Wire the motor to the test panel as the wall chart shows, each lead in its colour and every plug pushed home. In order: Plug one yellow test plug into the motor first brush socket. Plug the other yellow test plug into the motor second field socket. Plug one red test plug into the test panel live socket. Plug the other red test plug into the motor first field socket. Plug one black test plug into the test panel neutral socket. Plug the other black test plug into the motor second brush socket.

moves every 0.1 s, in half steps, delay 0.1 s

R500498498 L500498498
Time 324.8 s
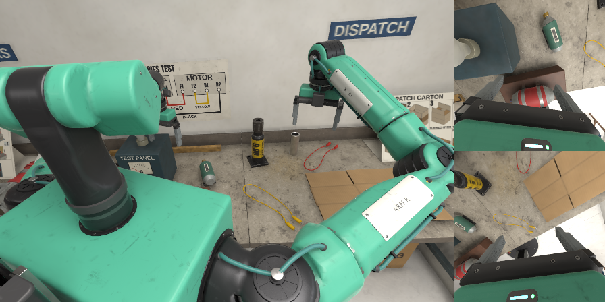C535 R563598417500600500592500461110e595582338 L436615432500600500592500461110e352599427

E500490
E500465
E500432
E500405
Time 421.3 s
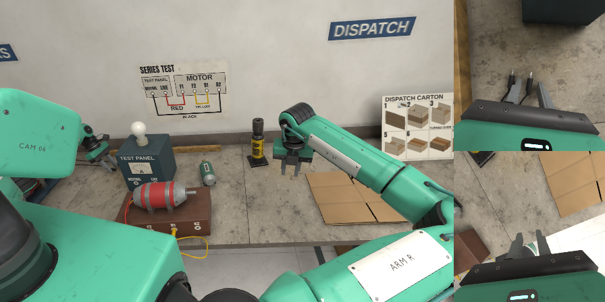C535 R542628395504599516596500473028e587588307 L348679477540591490476500403034e322616390

hold
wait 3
L501500496
L501500496500500502466
hold
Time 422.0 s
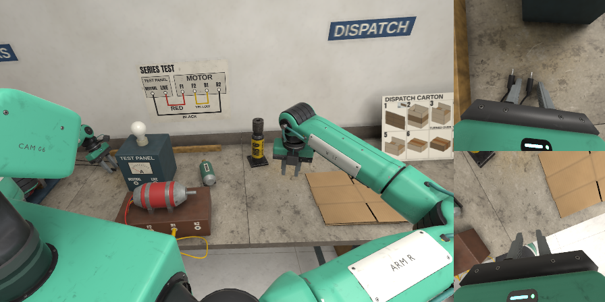C535 R542628395504599516596500473028e587588307 L348679477540591490476500403034e322616390

hold
L500500498
hold
hold
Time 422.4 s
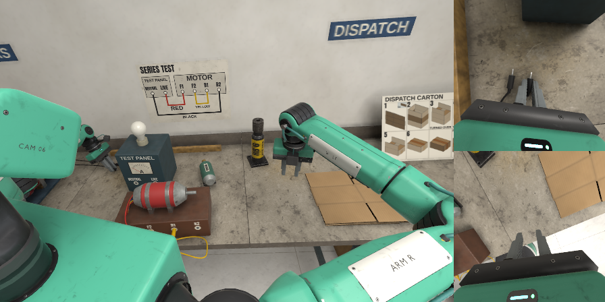C535 R542628395504599516596500473028e587588307 L348679477539592490476500403011e322616390

L499488496
L499476494
L500462492
L501456487500496498500
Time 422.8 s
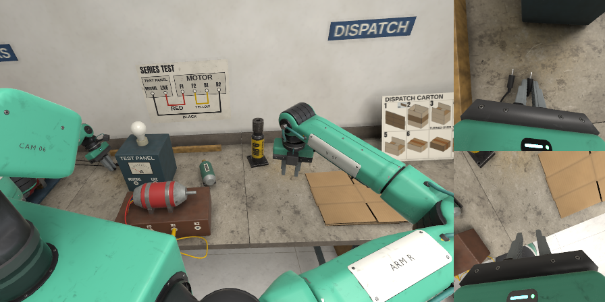C535 R542628395504599516596500473028e587588307 L348676477539592490476500403011e320614389

L502456481495486495500
L501462475490476492500
L501466469488470490500
L502470463488470490500e457492471
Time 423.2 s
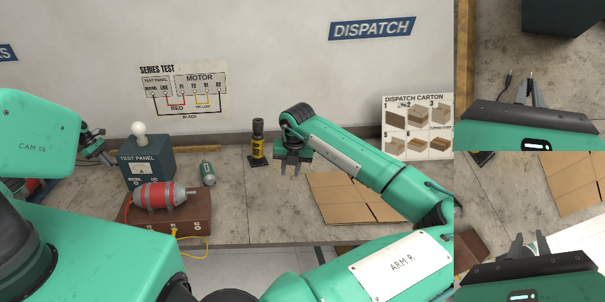C535 R542628395504599516596500473028e587588307 L348668473543590491488496401011e312613384

L501470457488470490500
L499472451485470489500
L501474451487470488500
L503480448488470490500
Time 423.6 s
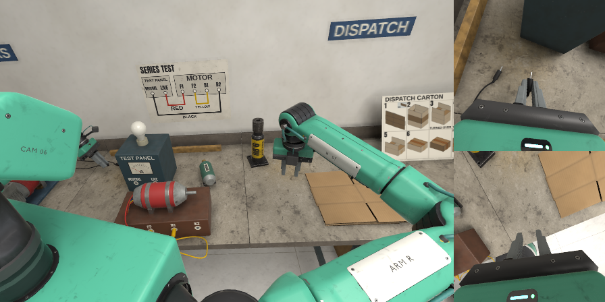C535 R542628395504599516596500473028e587588307 L348662464551585494511486402011e301610374

L505482448486470491500
L505482450486470491500
L508486453488470490500
L509490457488470490500
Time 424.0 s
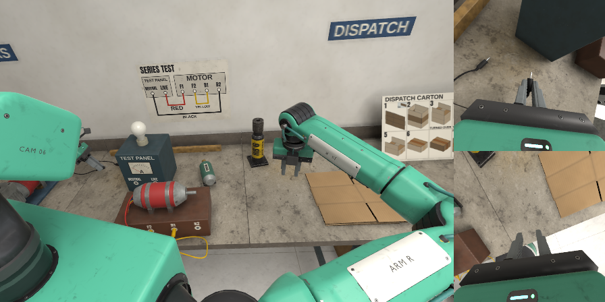C535 R542628395504599516596500473028e587588307 L350659453558582498531476408011e292607363

L510494461488470490500
L513496464488470490500
L517496468488470490500
L517498468488470490500
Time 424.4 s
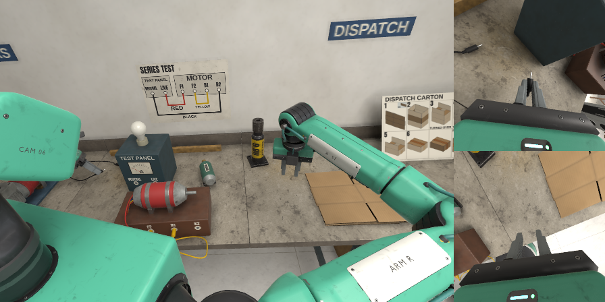C535 R542628395504599516596500473028e587588307 L352658446563578505549465420011e286603355

L519496467488470490500
L521498467488470490500
L523498466488470490500
L525498466486470491500
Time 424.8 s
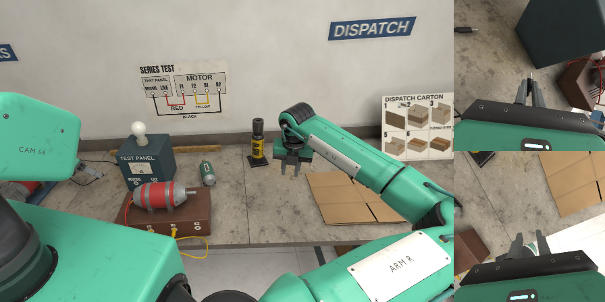C535 R542628395504599516596500473028e587588307 L357658439566574513563455436011e282599348

L528498467486470491500
L528498469488468490500
L531498473488470492500
L533500472488470492500
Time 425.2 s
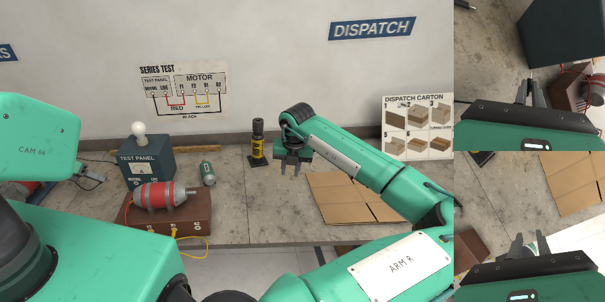C535 R542628395504599516596500473028e587588307 L363658433567571522572445457011e280595343

L540502475488470490500
L542502478488470490500
L550502483490474492500
L559506487492480493500
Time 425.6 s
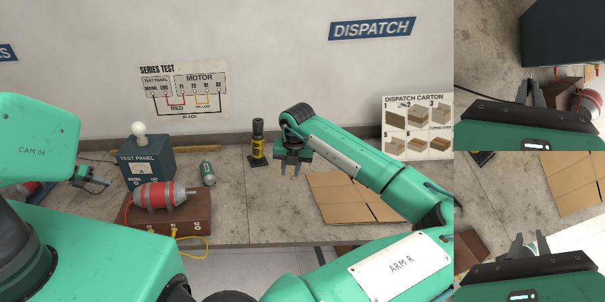C535 R542628395504599516596500473028e587588307 L371659429566569530575437479011e280594343

L568514493493482495500
L569520497493482495500
L558524502495486495500e521534538
L543526501497492497500
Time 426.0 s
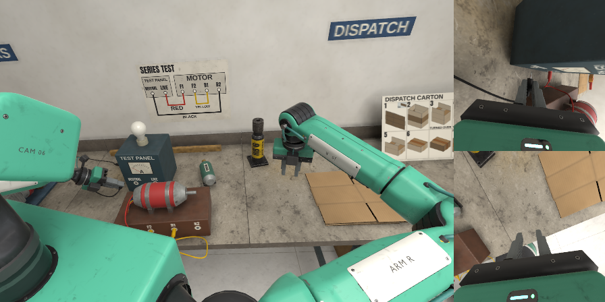C535 R542628395504599516596500473028e587588307 L385663428564568535574434492011e283602350

L527522502
L518520500498498500500
L508510500
L502502500
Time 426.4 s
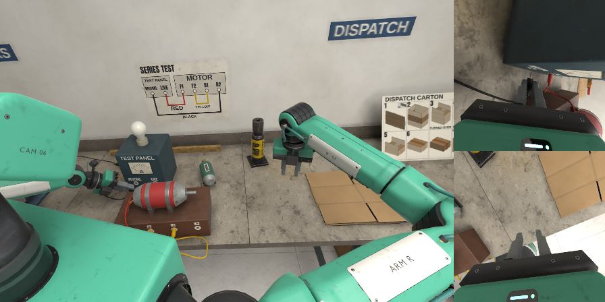C535 R542628395504599516596500473028e587588307 L391668429564568536574433495011e286605353

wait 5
L500498498
hold
hold
L500498502
L501498504502500500500
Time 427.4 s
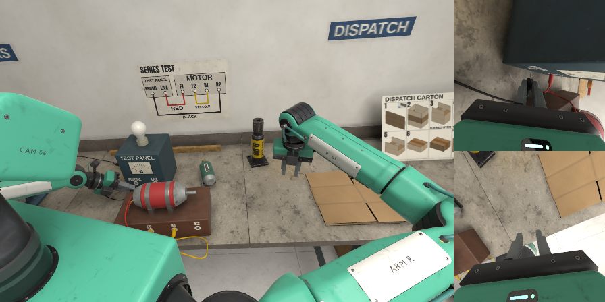C535 R542628395504599516596500473028e587588307 L391668429564568536574433495011e286605354

L503498503
L503498503
hold
hold
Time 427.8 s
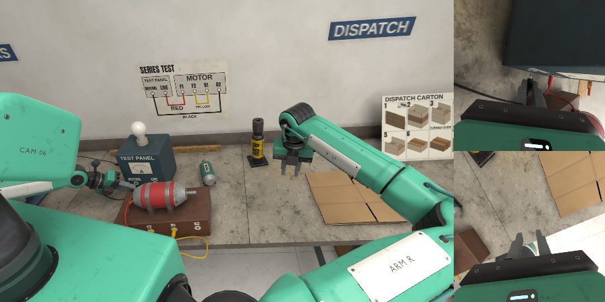C535 R542628395504599516596500473028e587588307 L391668431564568536574433495011e286606354

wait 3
L502498500
L502496502
L502496502
L502496502
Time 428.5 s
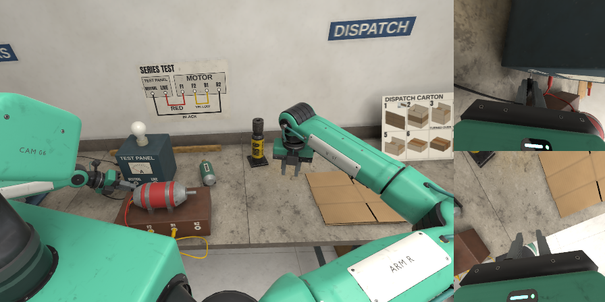C535 R542628395504599516596500473028e587588307 L391668431564568536574433495011e286606355

L501498504
L501498504
L499498506
hold
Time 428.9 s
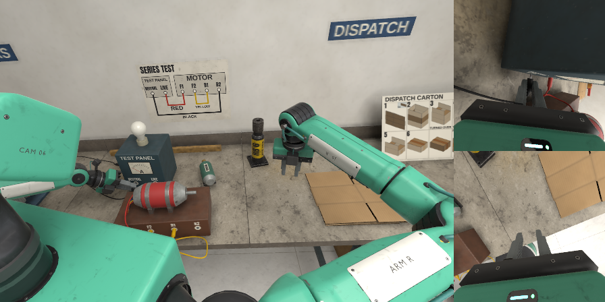C535 R542628395504599516596500473028e587588307 L391668432564568536574433495011e287607355

L501496504
hold
hold
hold
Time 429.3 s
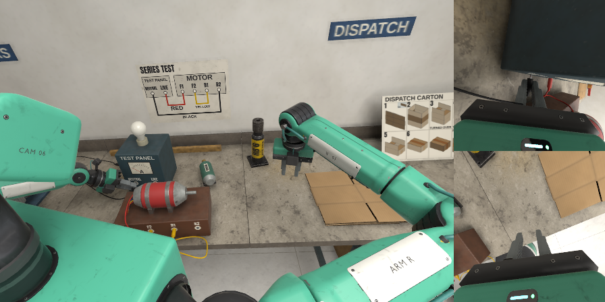C535 R542628395504599516596500473028e587588307 L391668432564568536574433495011e287607355

hold
L499496506
L500496508
L500496510
L500496510
L501496512
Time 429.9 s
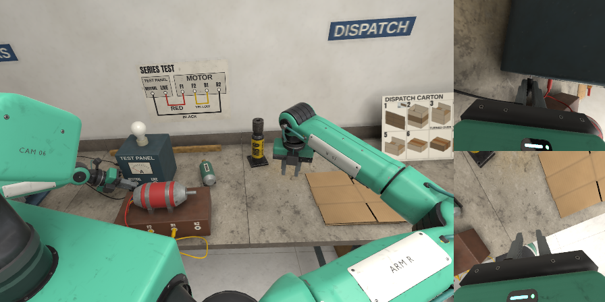C535 R542628395504599516596500473028e587588307 L391668433564568535574433495011e287607356

L501498516
L502498518
L501496516
hold
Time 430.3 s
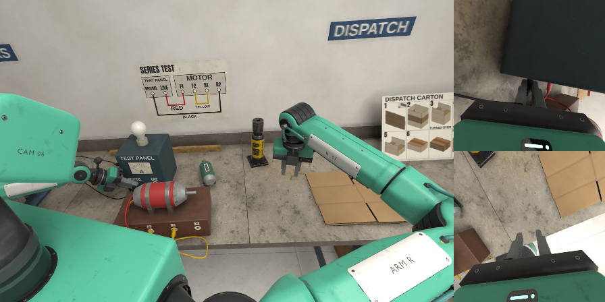C535 R542628395504599516596500473028e587588307 L392668435564568535574433495011e288608357

hold
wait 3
L502498510
L501498506
L500496502
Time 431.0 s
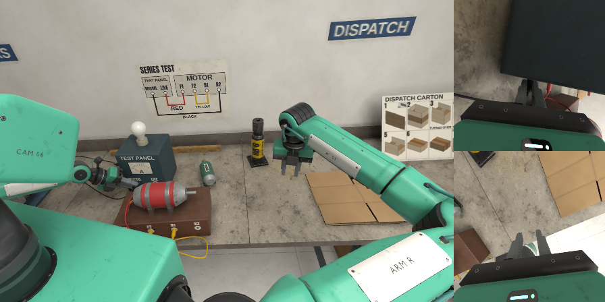C535 R542628395504599516596500473028e587588307 L392668435564568535574433495011e288608357

L502496498
L502496498502498500500
hold
hold
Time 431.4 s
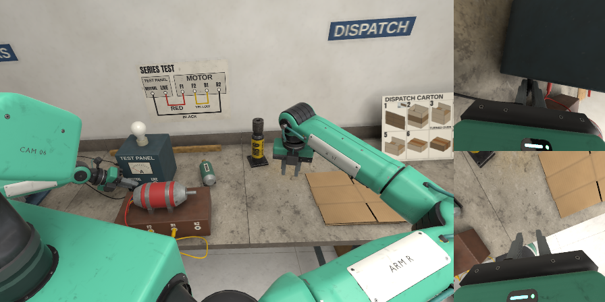C535 R542628395504599516596500473028e587588307 L392668435564568536574433495011e287607356

hold
hold
L502496498502500500522
hold
hold
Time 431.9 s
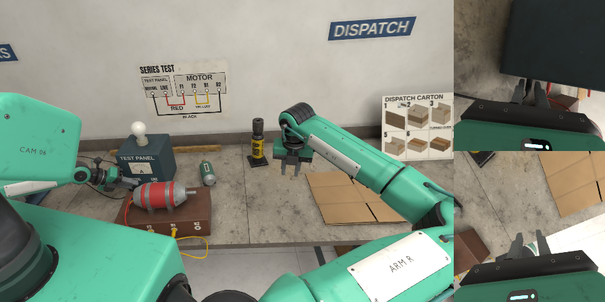C535 R542628395504599516596500473028e587588307 L392668435564568537574433495033e287607356

hold
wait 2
L492490493
L483480487
L474470483
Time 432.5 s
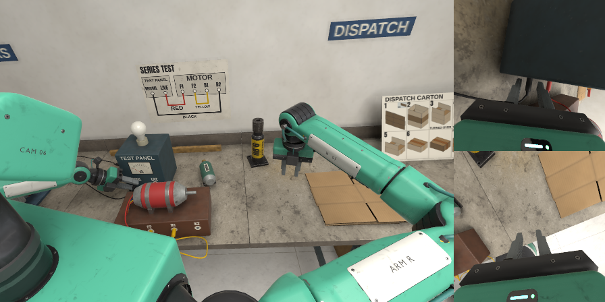C535 R542628395504599516596500473028e587588307 L391667434564568537574433495033e286606354

L463462480500502502500
L455458479503512503500
L445458483508522508500
L440460487510528510500
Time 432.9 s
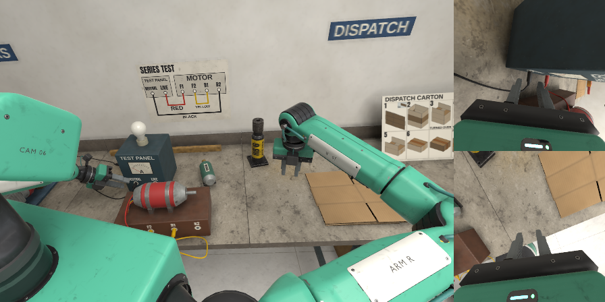C535 R542628395504599516596500473028e587588307 L382659430564569534575435489033e282598347

L438464489510530510500
L439472495510532510500
L445480502511532512500
L455488508511530512500
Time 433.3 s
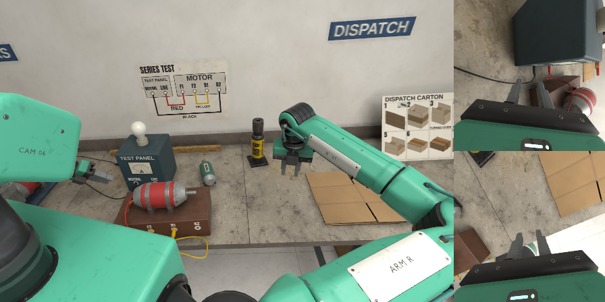C535 R542628395504599516596500473028e587588307 L369652428565572525575443468033e279592341

L464498512510530510500
L469502517510530510500
L474502522511530512500
L477502526511530512500
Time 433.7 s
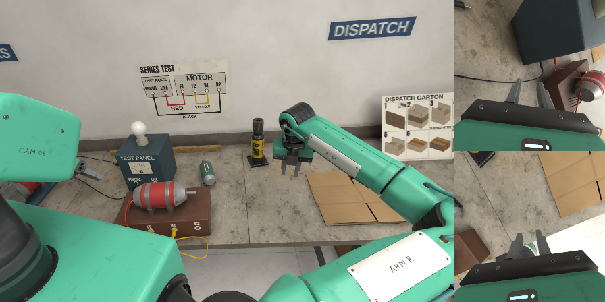C535 R542628395504599516596500473028e587588307 L361652431564575516570452447033e280594344

L477502527511530512500
L480502529511530512500
L482502531511530512500
L483502532511530512500
